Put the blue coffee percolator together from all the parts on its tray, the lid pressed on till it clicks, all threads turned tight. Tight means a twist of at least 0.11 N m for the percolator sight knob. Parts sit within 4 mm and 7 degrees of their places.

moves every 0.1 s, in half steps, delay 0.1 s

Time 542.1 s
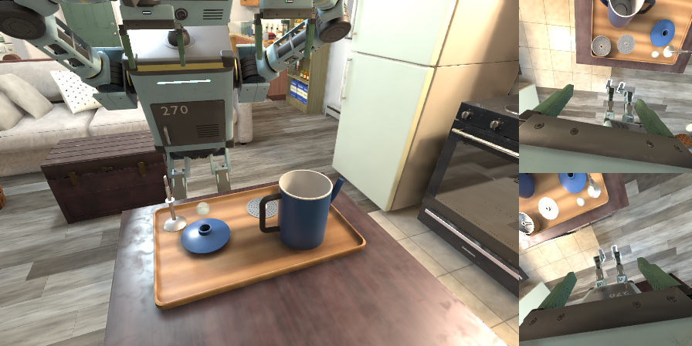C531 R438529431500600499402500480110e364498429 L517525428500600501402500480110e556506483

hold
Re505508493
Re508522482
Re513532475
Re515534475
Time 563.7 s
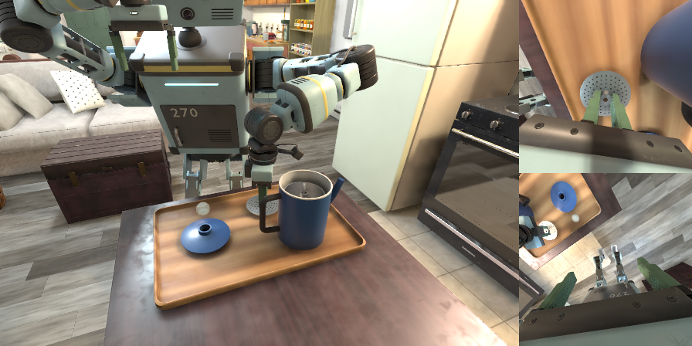C531 R436529421500600499400500500110e365506428 L504607393500600500494500400019e565531436

L500406497500476500500e502458517
L503400494500472500500e496452517
L506398492501468499500e496456517
L511402488503468500500e495460515
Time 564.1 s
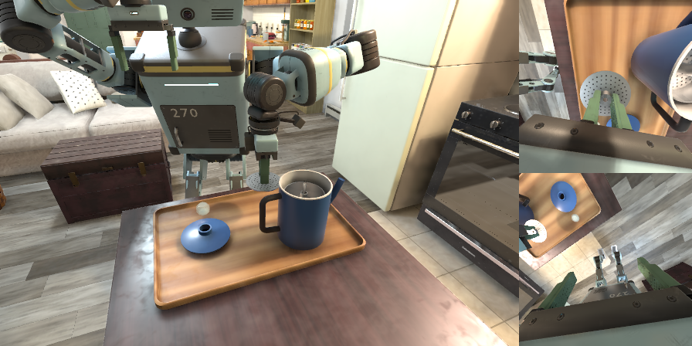C531 R436529421500600499400500500110e366506428 L505588392500600500513500401019e565523439

L515412484501468501500
L526438469500466500500
L539470454500466500500
L553490439500466500500
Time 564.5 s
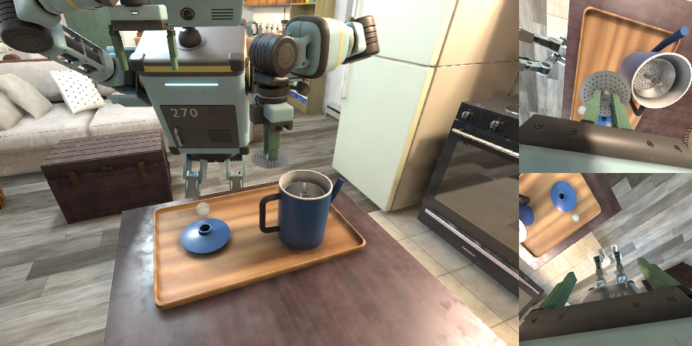C531 R436529421500600499400500500110e366506428 L509572387500600501537501407019e564517441

L562500431499466499500
L560506432499468499500
L553510439500472500500
L536516459500474500500e489504488
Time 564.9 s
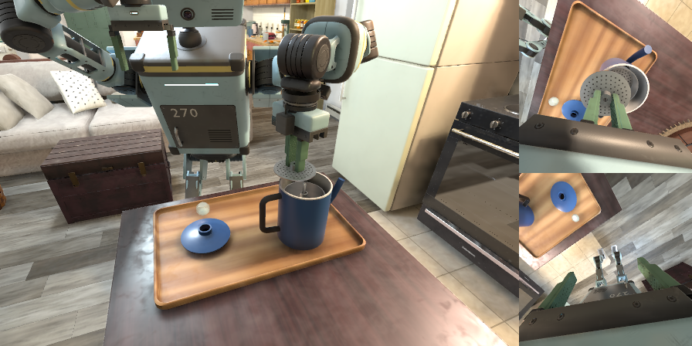C531 R436529421500600499400500500110e366506428 L523572371500600501561501421019e562519438

L518520481499476499500
L505510493499486499500
hold
L500500500
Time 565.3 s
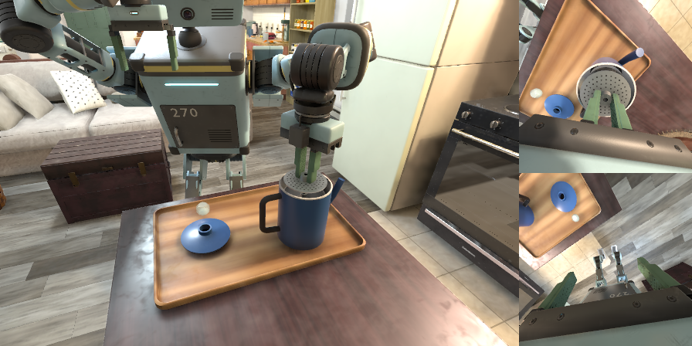C531 R436529421500600499400500500110e366506428 L526575369500600501570500428019e561519437

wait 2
L501504501499500499500
L501508501
L500510500
L499514501
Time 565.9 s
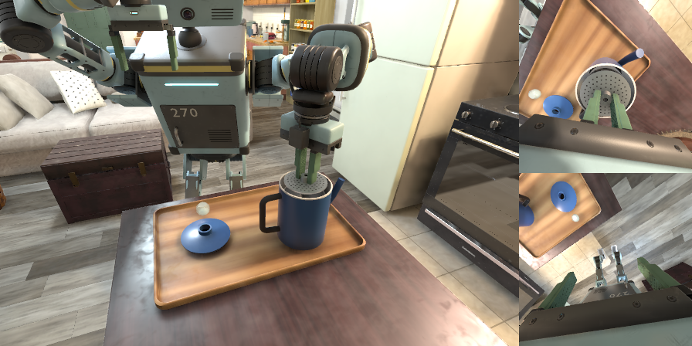C531 R436529421500600499400500500110e365506428 L526576369501600500570499428019e561520437

L499522501
L500526500
L500524500
L500518500
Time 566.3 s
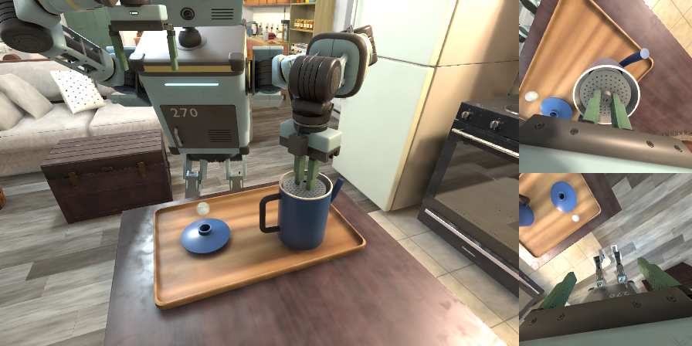C531 R436529421500600499400500500110e365506428 L526580369501600500570500428019e562522437

L500510500
hold
hold
L500502500500500500532
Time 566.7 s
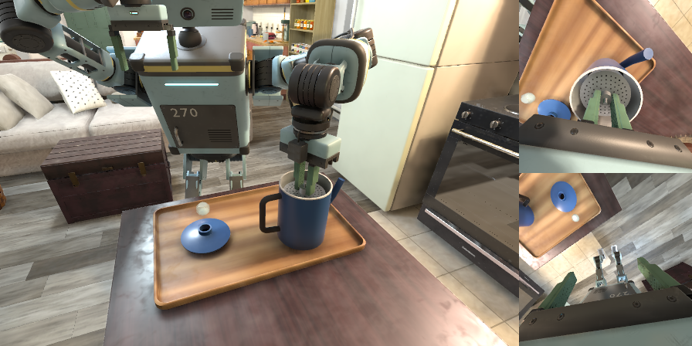C531 R436529421500600499400500500110e365506428 L526583369501600500570499428019e562523436

hold
hold
hold
hold
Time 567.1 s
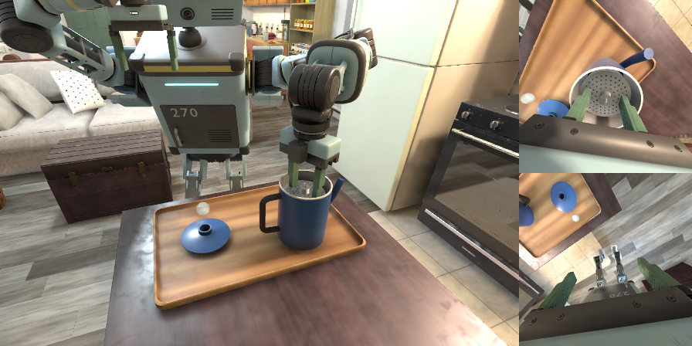C531 R436529421500600499400500500110e365506428 L526583369501600500570499428051e562523436

hold
L500486500
L500460500500498500500
L483446499500492500500
L452450498500482500500
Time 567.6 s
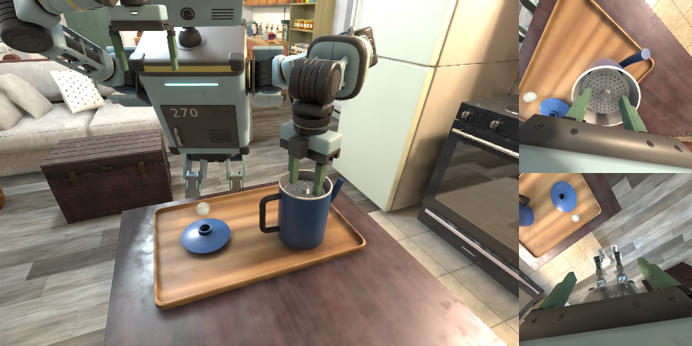C531 R436529421500600499400500500110e366506428 L526579369501600500570500429051e562521437

L425466495500476500500e454472479
L405484494500472500500e443474473
L400500494500470500500e439484469
L400514494500470500500e438494467
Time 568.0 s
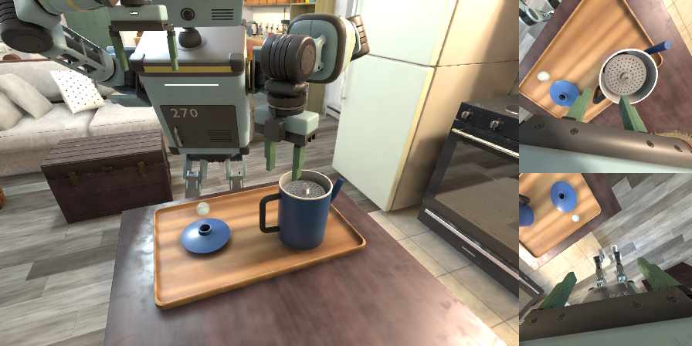C531 R436529421500600499400500500110e366506428 L508571368501600500583499444051e549515431

L401528495501470501500e435500467
L404536495501468501500
L410548495500466500500
L415560496499468501500
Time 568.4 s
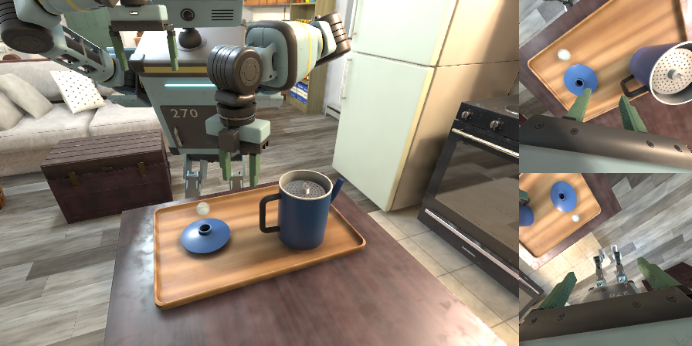C531 R436529421500600499400500500110e366506428 L489577367501600501593500462051e538515425

L427572496499470501500
L444582497500470500500
L462582497500472500500
L482574498499476501500
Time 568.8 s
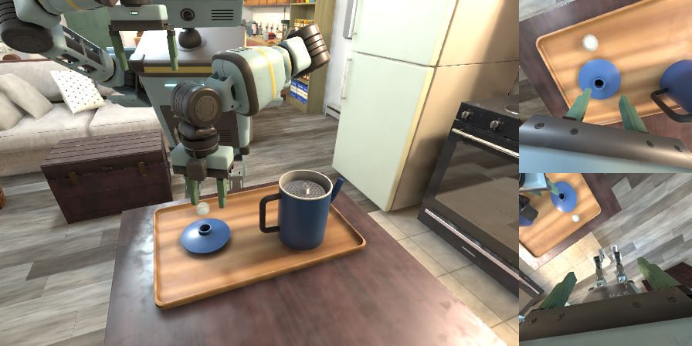C531 R436529421500600499400500500110e366506428 L473592366501600501599499485051e526521419

L494550500499482501500
L499524501
hold
hold
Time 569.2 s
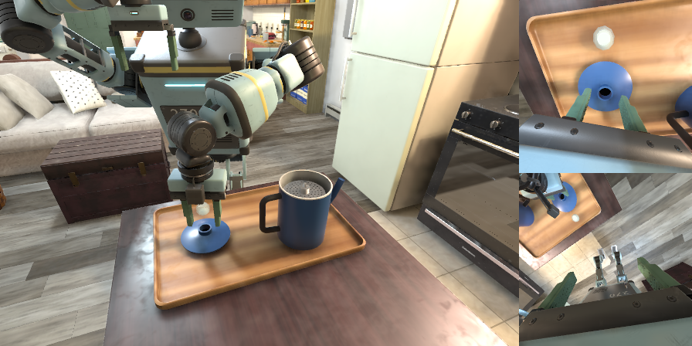C531 R436529421500600499400500500110e366506428 L471604366500600500600500499051e524527417

hold
L500510500
L499522499
L499526499
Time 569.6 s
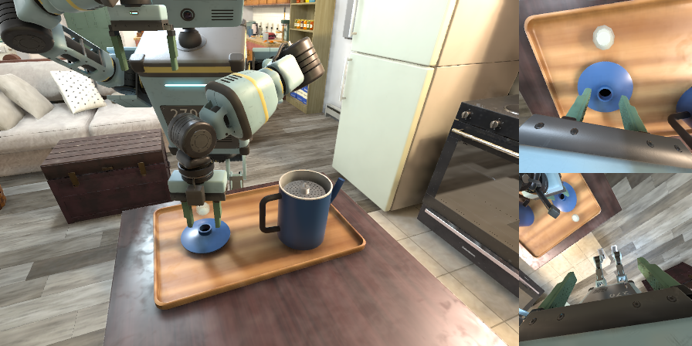C531 R436529421500600499400500500110e366506428 L471605366500600500600500498051e524527417

L500520500e494504497
L501510501
hold
L500502500
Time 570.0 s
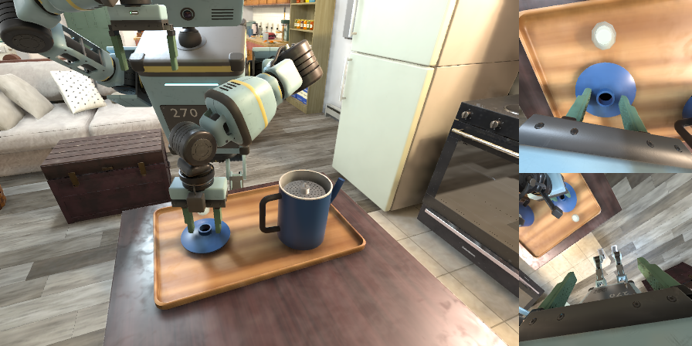C531 R436529421500600499400500500110e366506428 L471609366500600500600500498051e523528416

hold
L500500500500500500460
L500500500500500500460
L500500500500500500460
L500500500500500500469
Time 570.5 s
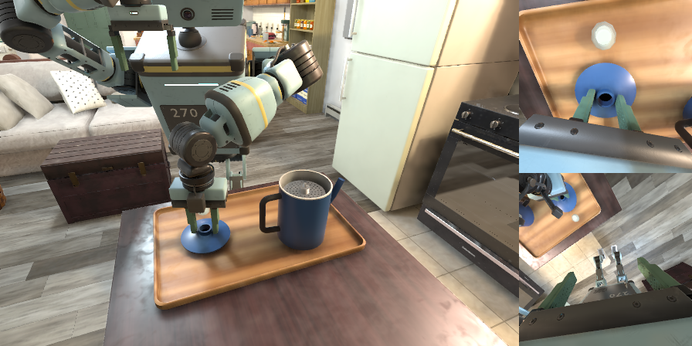C531 R436529421500600499400500500110e366506428 L471609366500600500600500498030e523529416

L500496500
L500474500500494500500
L500446500500490500500
L500420500500484500500
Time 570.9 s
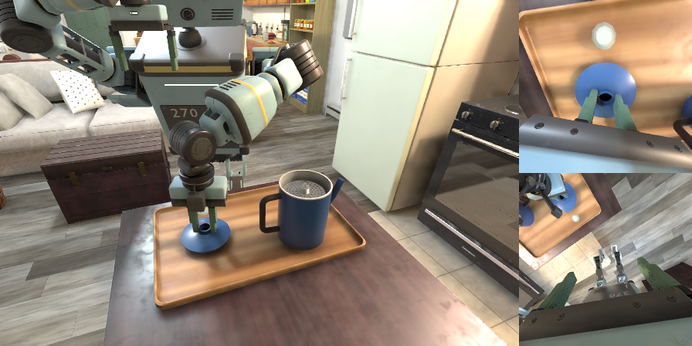C531 R436529421500600499400500500110e366506428 L471605365500600500600500501029e524525417

L504406502501478499500
L517402501501474499500
L534408502500474500500
L554418503500472500500
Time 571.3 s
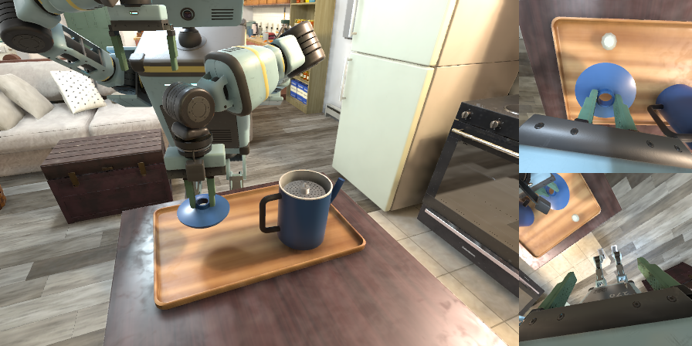C531 R436529421500600499400500500110e366506428 L472587366501600500599499516029e525518420

L571428504501470501500e542458532
L582444504501470501500e551468532
L588458504500472500500e561488529
L595472503500470500500e568506525
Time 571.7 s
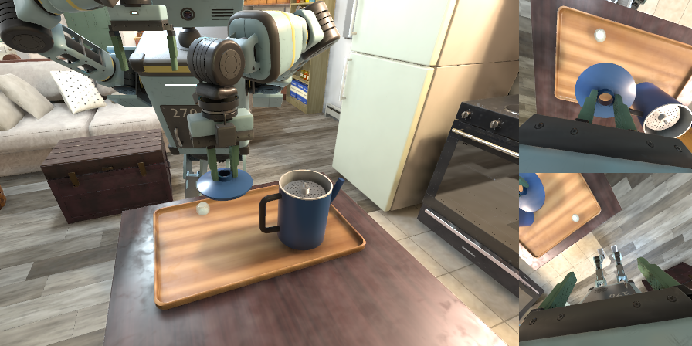C531 R436529421500600499400500500110e366506428 L489570366500600500592500540029e538509428

L599484505501470499500
L600494506501470499500e565514527
L599498505500472500500e564522526
L593506505500474500500
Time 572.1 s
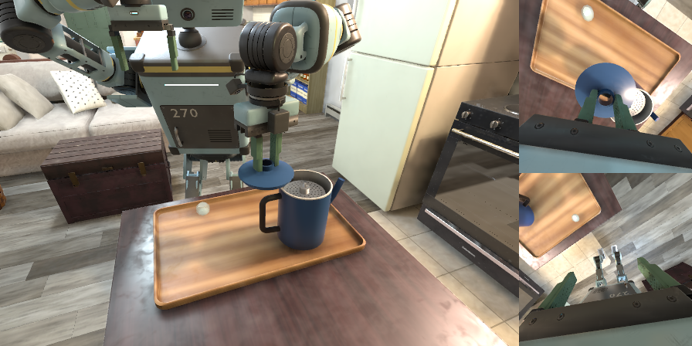C531 R436529421500600499400500500110e366506428 L511567368500600501580500560029e553513434

L582510504500474500500
L554514503499476499500
L523516501501480499500
L507512499501488499500
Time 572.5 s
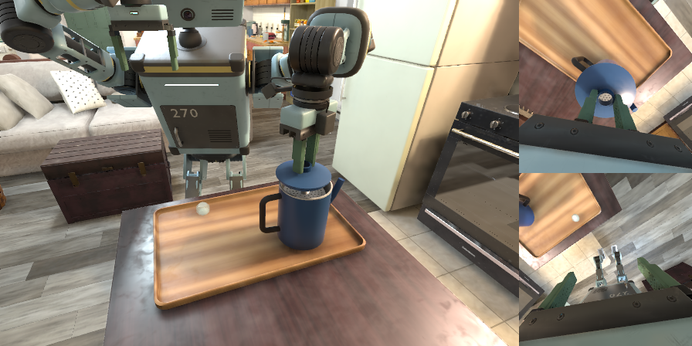C531 R436529421500600499400500500110e366506428 L525570369500600500568500573029e559515438

L501504499
hold
hold
hold
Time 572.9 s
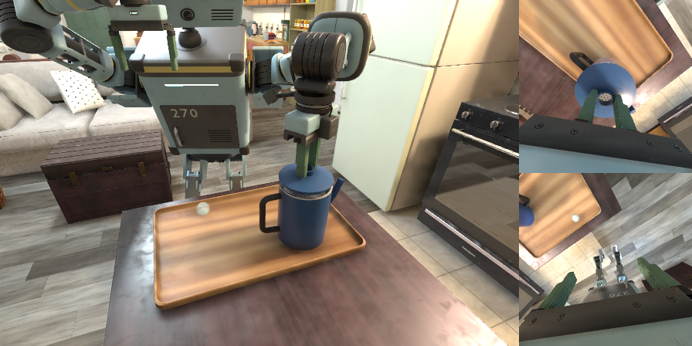C531 R436529421500600499400500500110e366506428 L526571368500600501565499576029e559516438

L500504500
L501508501497500500500e508510500
L501510501e511514501
L500510503e506514495
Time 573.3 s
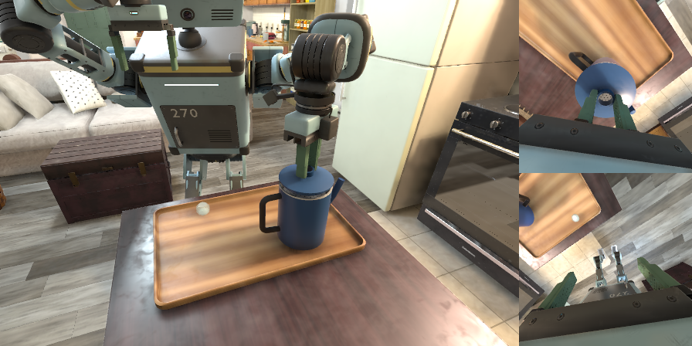C531 R436529421500600499400500500110e366506428 L526572369500600500565500576029e561517438

L500512500
L500514500
L500514500
L500518500
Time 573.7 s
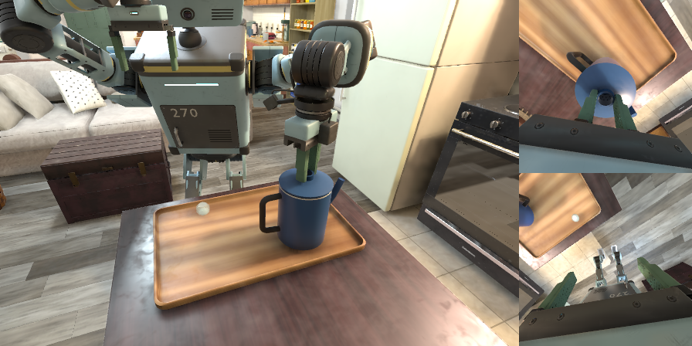C531 R436529421500600499400500500110e366506428 L526574369500600500565500576029e562519438

L500524500
L500530500
L500532500
L500530500
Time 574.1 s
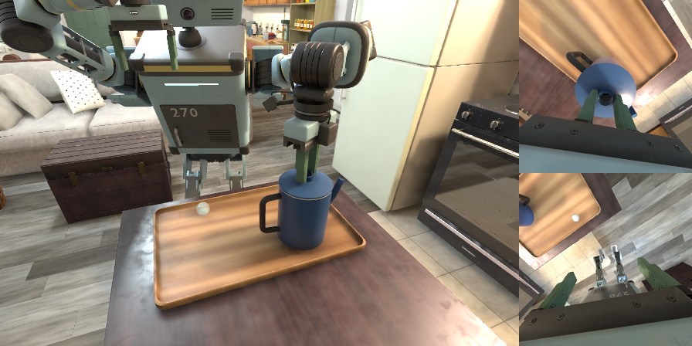C531 R435529421500600499400500500110e366506428 L526575369501600499565500576029e561519437

L500516500
L501502501
L501500501
hold
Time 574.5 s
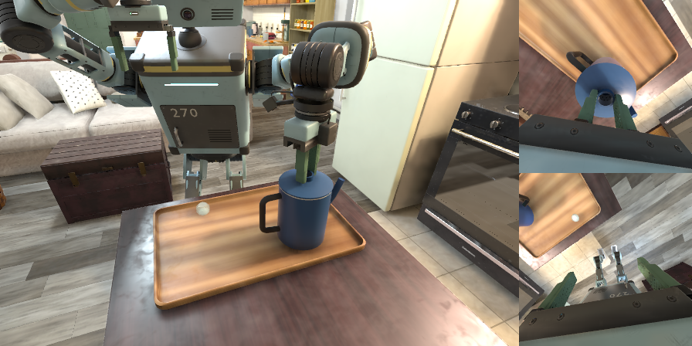C531 R435529421500600499400500500110e365506428 L526575369501600499565500576029e562519438

hold
hold
L500500500503500500525
hold
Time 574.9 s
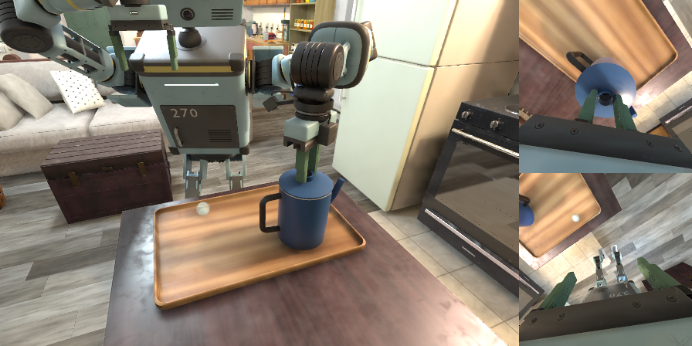C531 R436529421500600499400500500110e366506428 L526575369501600499565500576029e562519438

hold
hold
L499496501
L493480501497500500500
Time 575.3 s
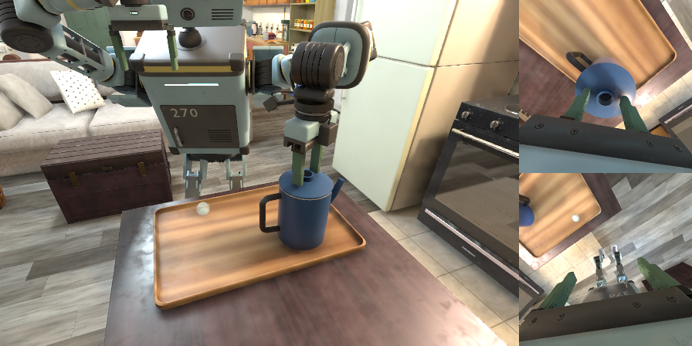C531 R436529421500600499400500500110e366506428 L526574369501600500565500576054e561519437

L483464505
L451466515
L418480526
L402502532e468480486
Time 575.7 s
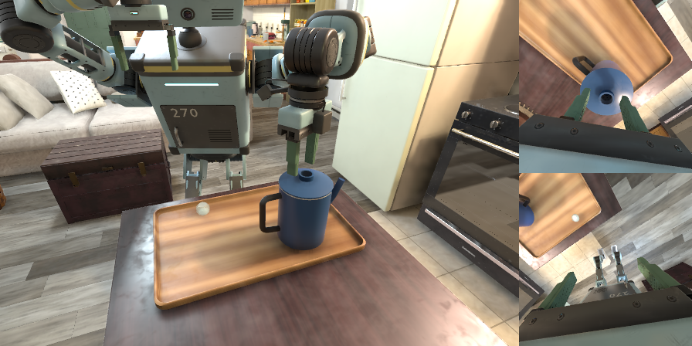C531 R436529421500600499400500500110e366506428 L518568371501600499565501576054e558515437

L404522531e465486483
L408536529e463494477
L408544529
L409548528501500501500
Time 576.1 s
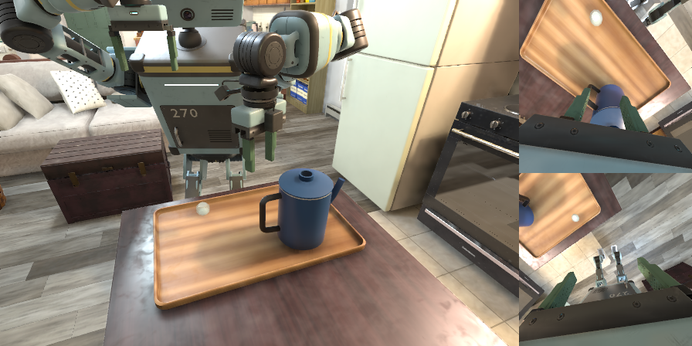C531 R436529421500600499400500500110e366506428 L497573378501600499565500576054e550513432

L412556528
L417558527
L418562526
L422568524
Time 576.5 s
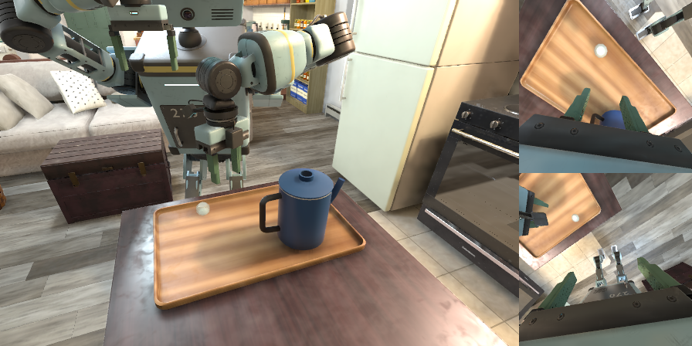C531 R436529421500600499400500500110e366506428 L480584383501600499565500576054e542515427

L432572521e445520472
L454570515501500501500
L475562509
L491536502500500500500
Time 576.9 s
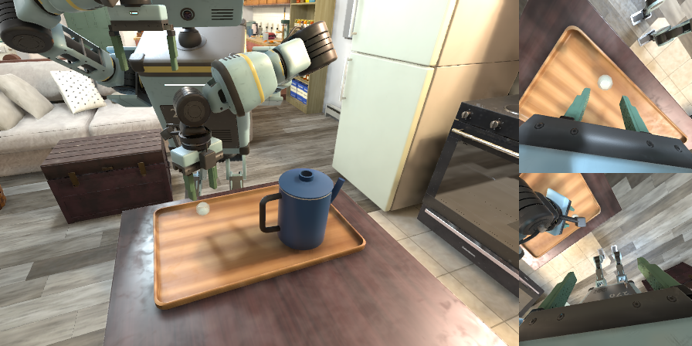C531 R435529421500600499400500500110e366506428 L466599388501600500565500576054e531520421

hold
hold
hold
L501518501
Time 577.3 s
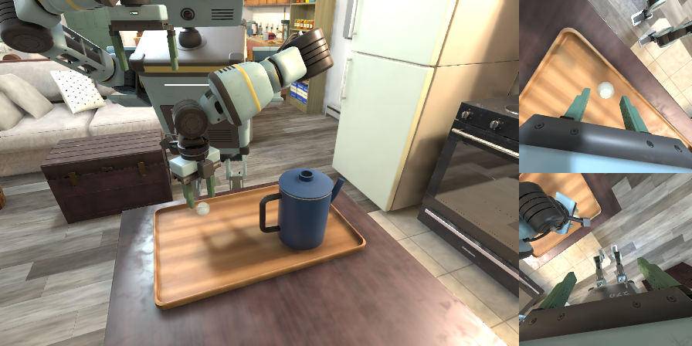C531 R436529421500600499400500500110e366506428 L465604388501600500565500576054e530522419

L501534501
L500538500
L500528500
L500516500
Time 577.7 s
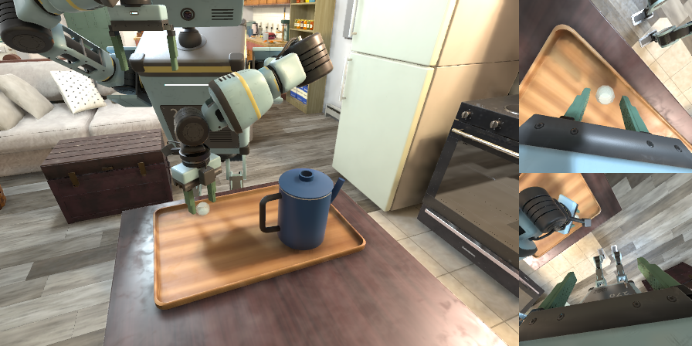C531 R436529421500600499400500500110e366506428 L465609388501600500566500576054e529525418

L500504500
hold
L500500500
R500500500501502499500 L500500500501500501460
R503502500506512492500e485490511 L500500500501500501460
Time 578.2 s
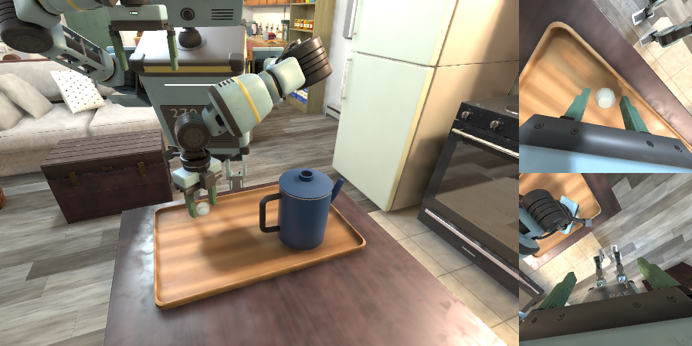C531 R436529421500600499400500500110e366506428 L465612388501600500565500576054e529526418

R504504499511524485500 L500496500500500500460
R504506496512528481500e471504507 L501476499500494500463
R508510490512530481500 L504456499500488500500
R509514486512530481500 L514446495501482499500
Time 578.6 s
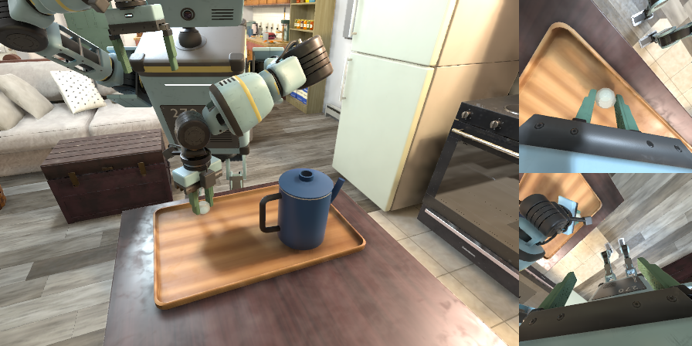C531 R437530420512599506402511518110e360507430 L465608388500600500563500578033e530524419

R511518482512528481500 L526444493501476499500
R514524477512528481500 L533446489500472500500
R518528473514530479500 L536448486500470500500
R520530468514530482500 L539454486500470500500
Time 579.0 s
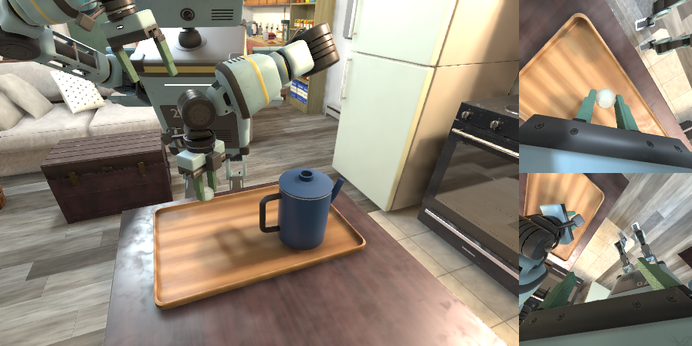C531 R439534417526596511410520538110e356511428 L470597386500600500550500587033e534519422

R523534466514528482500 L542454487500468500500e526472523
R527540462512528481500e489542485 L545456487500466500500
R532542458512530481500e491548484 L546456485500464500500
R538546455512530481500e497546484 L546460485501464499500
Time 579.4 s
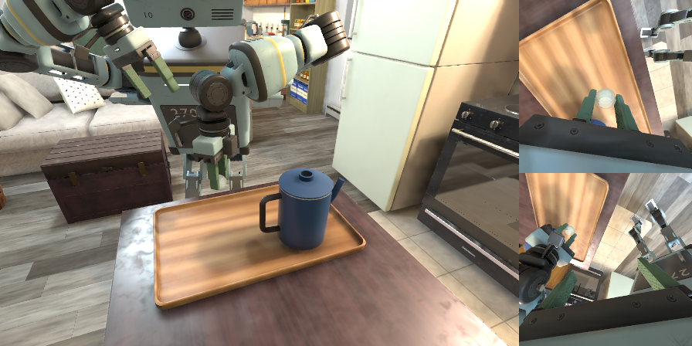C531 R444541409542590513424527559110e353519426 L479587383500600500527500596033e540514427

R541548452512528481500e501540486 L548460484501464499500
R542550451512528481500 L550462484500464500500
R545548451512530481500 L548462484500464500500
R548550451512530481500 L550464484500464500500
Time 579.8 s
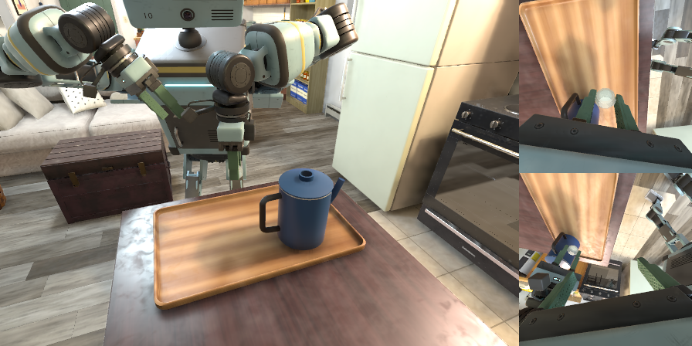C531 R453552399557581510443530577110e353529422 L489578380500600501500499600033e546510431

R548548451512530481500 L552466483500464500500
R549546453512530481500 L552468483500464500500e525504513
R550548454512528481500 L553470484501464499500e524510508
R552548453512530481500 L556474482500464500500e521504511
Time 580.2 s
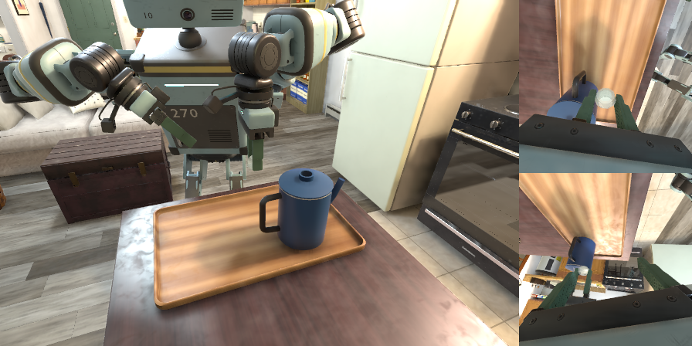C531 R464562388570571504467528590110e357537419 L501571377500600501472499596033e551509435

R552546453512530481500 L556478482500466500500
R552544456512530481500 L556482482500468500500
R553542457511528482500 L559486482500468500500
R556542457511528482500 L560496480500470500500
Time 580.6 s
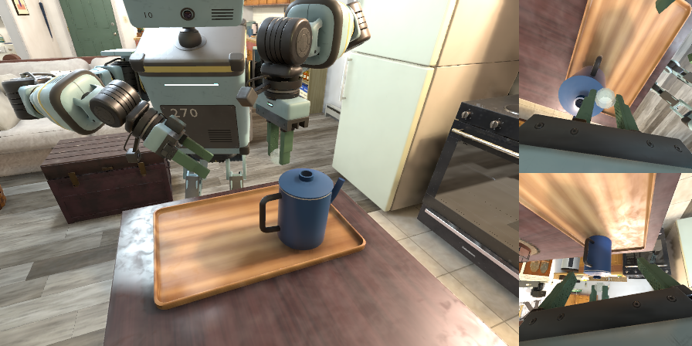C531 R475572378580560493492521597110e363546416 L513565373499600501448499585033e555510437

R557540456512530481500 L558506480499472499500
R560540459512530481500 L542516487500472497500
R556534463511530479500 L523518493500476500500e511518498
R542524472511528482500 L509514498500486500500e510520496
